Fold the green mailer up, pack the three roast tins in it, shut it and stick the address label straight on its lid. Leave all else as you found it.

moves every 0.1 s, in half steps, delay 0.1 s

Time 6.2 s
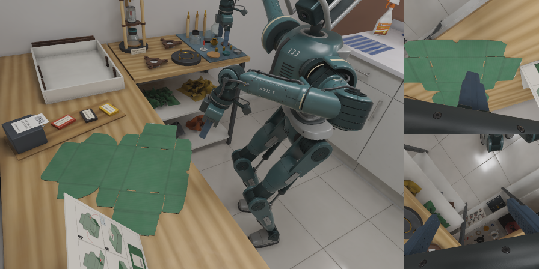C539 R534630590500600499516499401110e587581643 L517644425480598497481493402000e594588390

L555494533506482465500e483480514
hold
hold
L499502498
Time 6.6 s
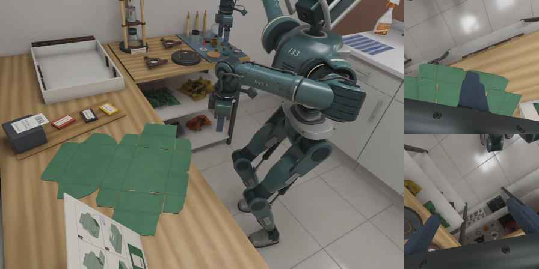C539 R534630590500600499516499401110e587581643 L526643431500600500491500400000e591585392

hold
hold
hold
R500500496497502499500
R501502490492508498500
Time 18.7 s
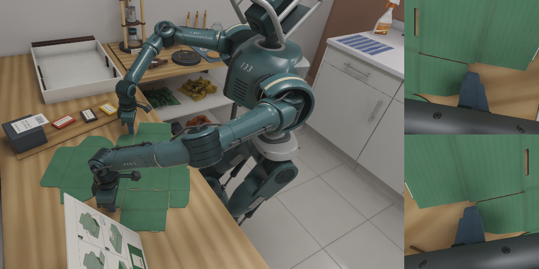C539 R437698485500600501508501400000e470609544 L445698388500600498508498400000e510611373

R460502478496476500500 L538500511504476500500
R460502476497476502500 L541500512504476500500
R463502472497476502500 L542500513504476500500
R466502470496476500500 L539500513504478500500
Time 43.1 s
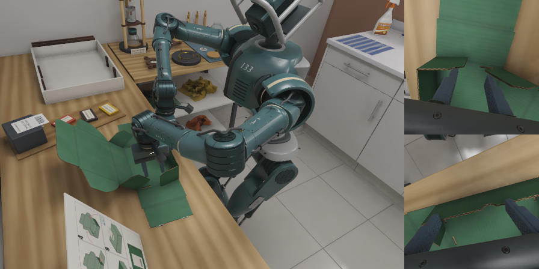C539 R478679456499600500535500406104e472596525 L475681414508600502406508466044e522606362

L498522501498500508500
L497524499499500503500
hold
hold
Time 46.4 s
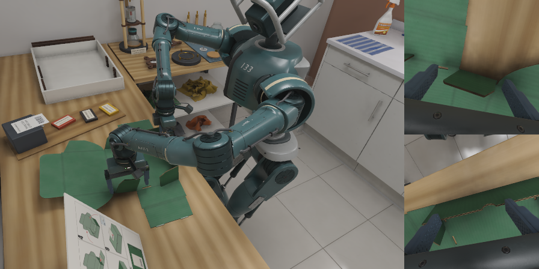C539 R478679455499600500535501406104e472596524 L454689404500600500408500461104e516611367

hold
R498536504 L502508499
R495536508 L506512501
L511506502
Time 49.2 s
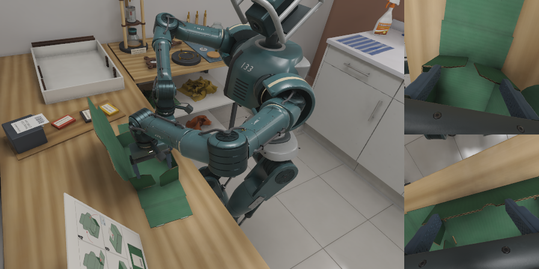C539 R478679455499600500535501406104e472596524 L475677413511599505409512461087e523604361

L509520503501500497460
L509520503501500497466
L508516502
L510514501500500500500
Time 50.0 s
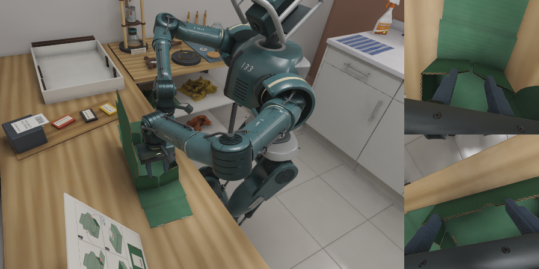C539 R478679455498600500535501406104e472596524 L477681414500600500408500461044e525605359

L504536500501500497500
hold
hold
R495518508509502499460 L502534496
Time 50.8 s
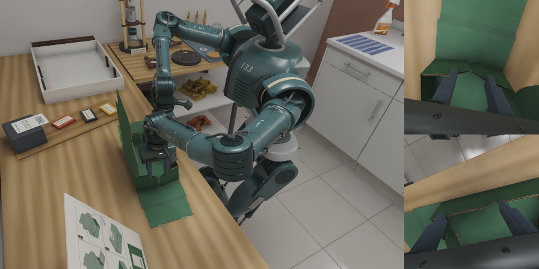C539 R477674459499600501538501408081e472595527 L477681414499600500408499461044e526605359

R441486564499496498460
R430504572502500499460
R430506572503500501460
R430506572502500499460
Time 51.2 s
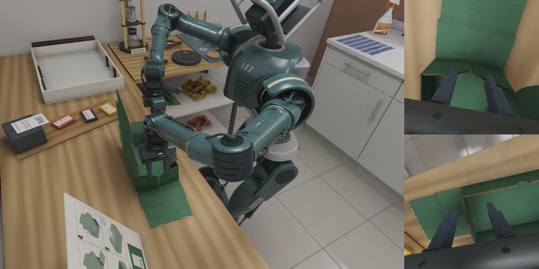C539 R466670472500600499540499409045e473592542 L477681414499600500408499461044e526605359

R431508573500500500460e510508560
R430518576e511510557
R432526575e510516548
R431532578
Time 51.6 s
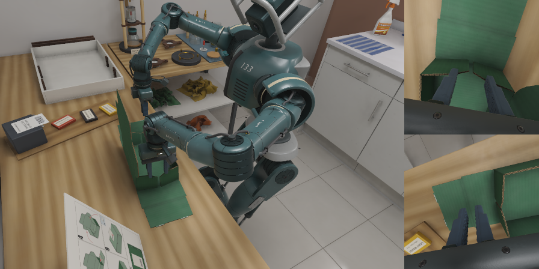C539 R452672489500600499541499409009e474594555 L477681414499600501408499461044e526605359

R431534578
R432538575
R438548569
R456570545e498534508
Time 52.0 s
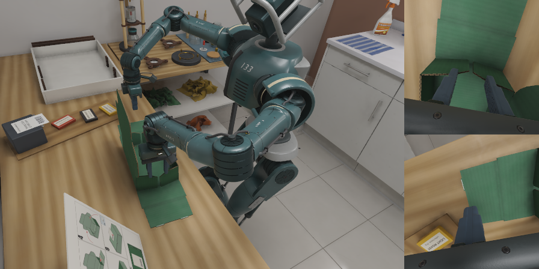C539 R438679505500600499541499409000e477600564 L477681414499600500408499461044e526605359

R475588521e491538489
R491582504e490536485
R498558497e493528490
R501532490e494512487
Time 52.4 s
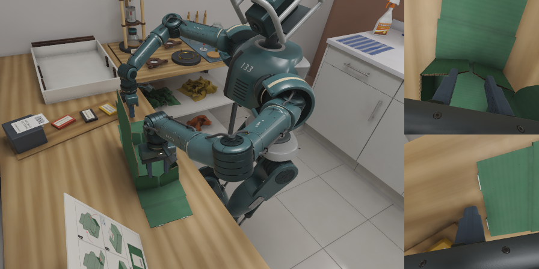C539 R434696510500600500541500409000e475609564 L477681414499600500408499461044e526605359

R503520486e495506489 Le495510503
R505510482
R504504481
R504504481
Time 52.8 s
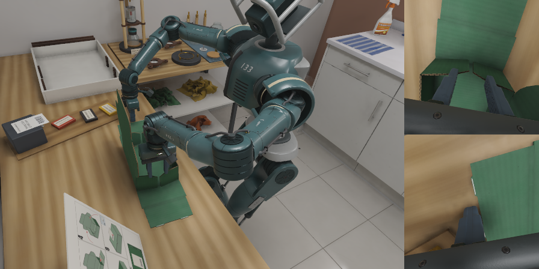C539 R435698508499600500541500409000e475610562 L477681414499600500408499461044e526605359

R504502481
R504502483499500498500
hold
hold
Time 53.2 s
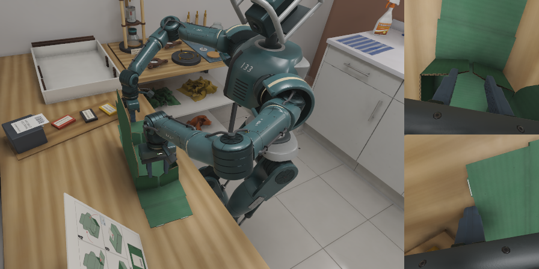C539 R436698507499600501540501408000e474609561 L477681414499600500408499461044e526605359

R503498486 L501536494
R503492486 L504536495
R503484486
R504478483
R505476482
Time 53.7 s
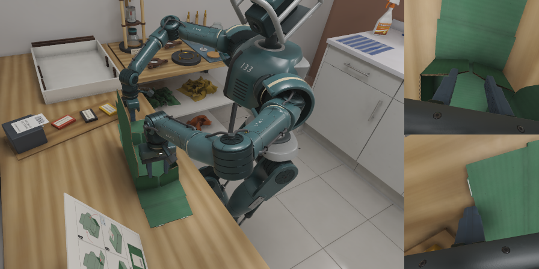C539 R436697507499600501540502408000e474609561 L477681414498600500408498461044e526605359

R506474480
R506474477
R507474474
R509474473
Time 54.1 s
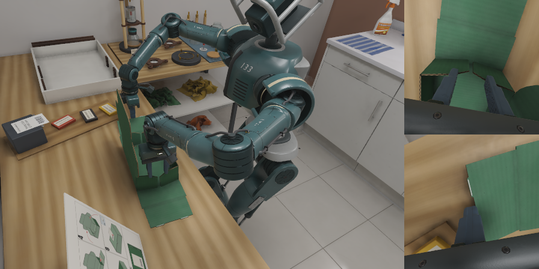C539 R437690505499600501540501408000e475605562 L477681414498600500408498461044e526605359

R511478469493498497500
R515488461476498489500
R518498455457500478500e511524531
R521510448445500474500
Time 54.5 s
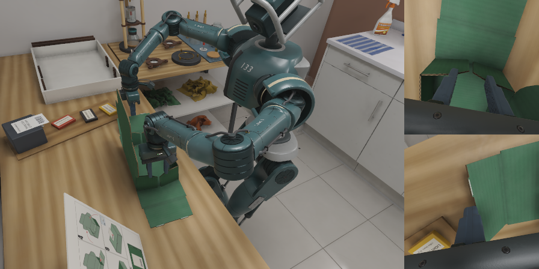C539 R438685502501600496540495409000e475605563 L477681414498600500408498461044e526605359

R516516451446500475500
R513522461460500483500
R509532470476500489500
R506540477
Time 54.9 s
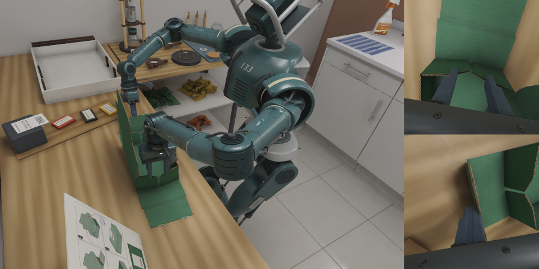C539 R442688493516591462537459417000e477614569 L477681414498600500408498461044e526605359

R503540486499500498500
R504516488509500503500
R505486485520500509500
R510460475536498515500e482436457
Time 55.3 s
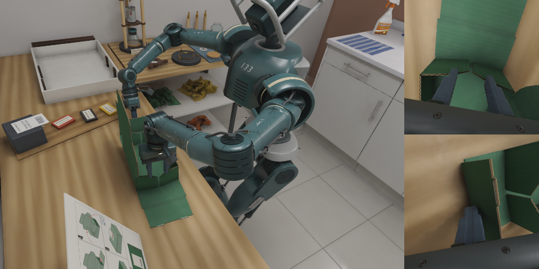C539 R443693490517590460536456418000e477618567 L477681414498600500408499461044e526605359

R513450468546498520500e475416428
R517450463550498522500
R515456464546500520500
R510474475529500512500
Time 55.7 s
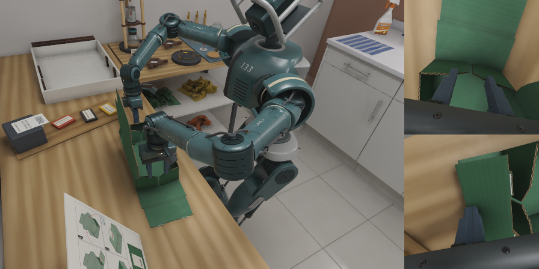C539 R446683484504600491541491409000e472601550 L478681413498600500408499461044e526605359

R501490487
hold
hold
hold
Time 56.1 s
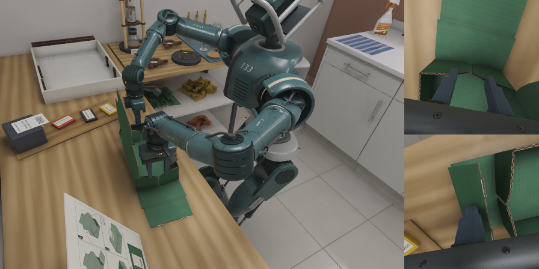C539 R447680482500600500540500409000e472599547 L478681414499600500408499461044e526605359

R491522508486500493500 L503530498
R487542520471500488500 L503526498
R481550534464502485500 L503524501
R481546534464500485500 L501520502
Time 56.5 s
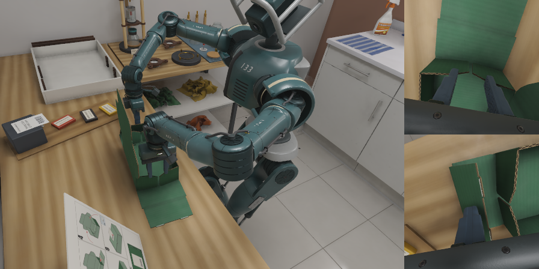C539 R445686485505599487540486409000e473606557 L477681414499600501408499461043e526605359

R484544530467500483500 L499520506
R488540522469500485500 L496520512
R493532512474500489500 L495520518
R496526505480500491500 L495522515
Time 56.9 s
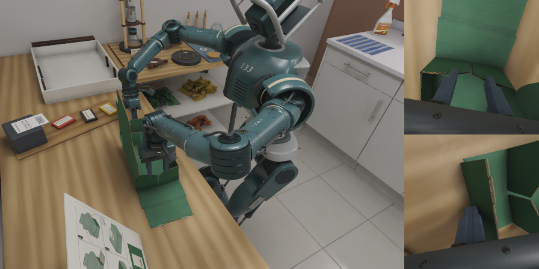C539 R443693490515593467538463415000e476615565 L477681415499600500408499461043e525604360

R499522498 L496524512
R501520497e501508497 L498526511
R500514496e498502494 L498530508
R498510497e497500495 L499534506
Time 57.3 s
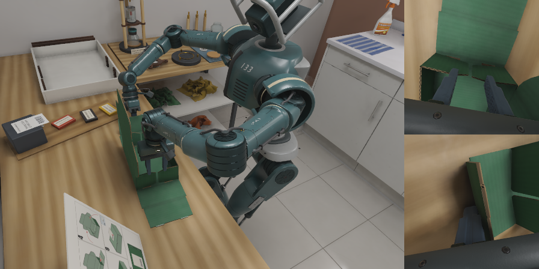C539 R443697491518589458536455419000e477620567 L476681417499600499408499461044e522604362

Re498502497 L499536506
hold
hold
hold
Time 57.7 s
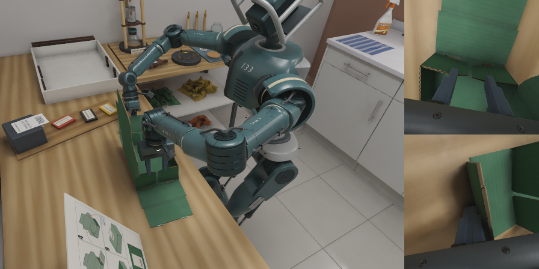C539 R443697491518589458536455418000e477620567 L476681417499600499408498461044e522605362

R502504492503500501500
R504496488507500503500
R506488484511500502500
R506478484512500504500
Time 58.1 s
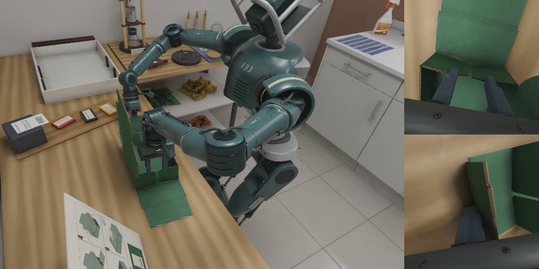C539 R443697491516591461537458417000e477619566 L476681417499600499408499461044e522605362

R506472484516498506500 L501536502
R509464480520498509500
R510460475525498510500e484446458 L503536498
R512460471528500510500 L504536495
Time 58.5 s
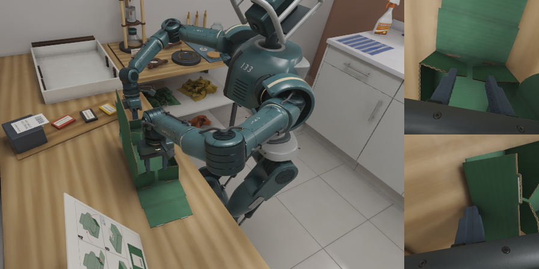C539 R444689488510597476539474412000e474609561 L476681418499600499408499461047e522605362

R514462470529500512500 L504536495501500497507
R512468471529498512500 L504538495
R511476476525498510500
R506484484516500506500
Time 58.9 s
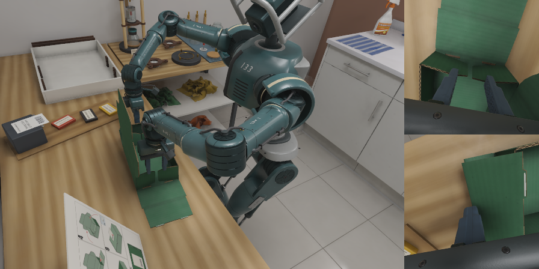C539 R446682484502600494541494409000e472602552 L476681418498600500408498461044e522605362

R503492491509500503500
hold
hold
hold
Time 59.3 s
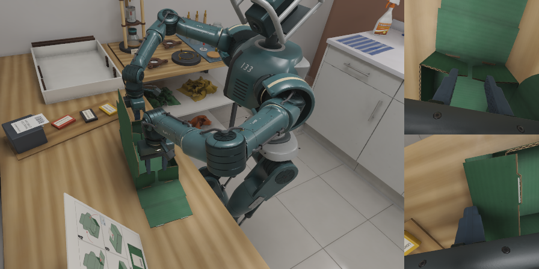C539 R446680482499600500540500409000e472599547 L476681418498600500408498461044e523605361

hold
R510486489503500493540 L506528494500500496505
R517470479504500488540 L506522494
R530468469508500483540 L506522494
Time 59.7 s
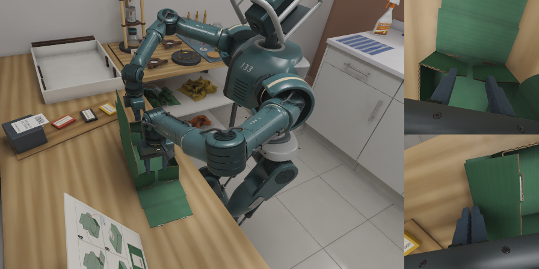C539 R448678481502600501540500408008e472598547 L476681418499600500408499461047e523605361

R537476464510500479540
R540496462511500476535 L504524495499500498500
R539518465510500475500e494518447
R536534472513500475500
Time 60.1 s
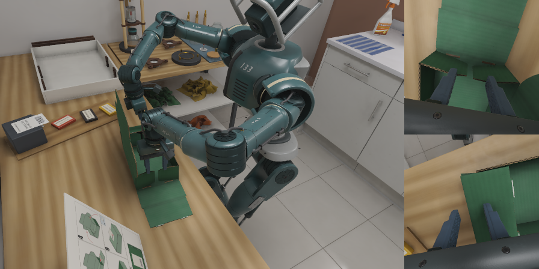C539 R456675473519598508540499408048e471599536 L476681418499600500408499461048e523605361

R531536478511500476500
R531532478510498479500
R530526476509500480500
R521530489510500482500
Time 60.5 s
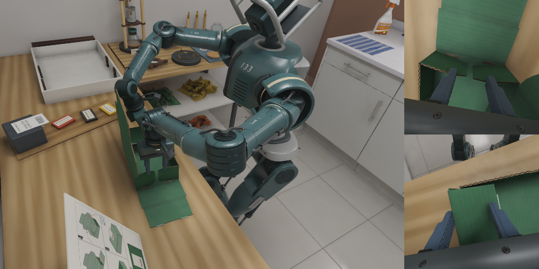C539 R463681468534593515540500408056e470606526 L476681418499600500408499461048e523605361

R512542507508500483500
R500546522
R491542527502500496500
R488528522
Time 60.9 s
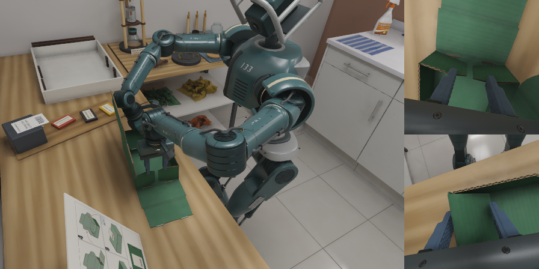C539 R464688470541589518540499408056e470612524 L476681418498600500408499461048e523605361

hold
hold
hold
R496502500500500500460
R497502499500500500460
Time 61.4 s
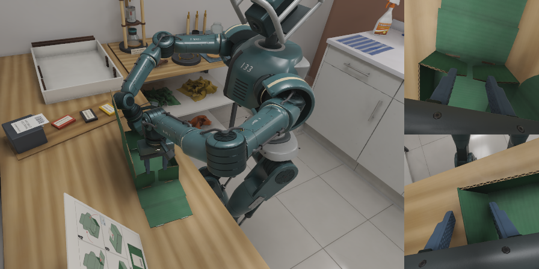C539 R464691473542589518540500409056e470614525 L476681418498600500408499461048e523605361

R497502502501500502460
R495502503501500502463
hold
hold
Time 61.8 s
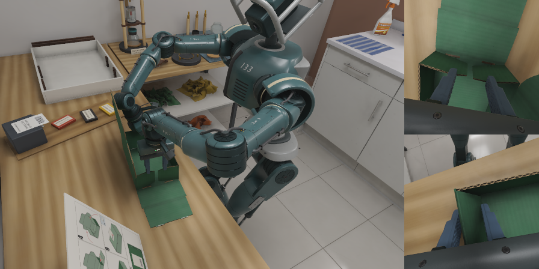C539 R464691472542589517541499409024e470614525 L476681418498600501408499461048e523605361

R496500505
hold
hold
hold
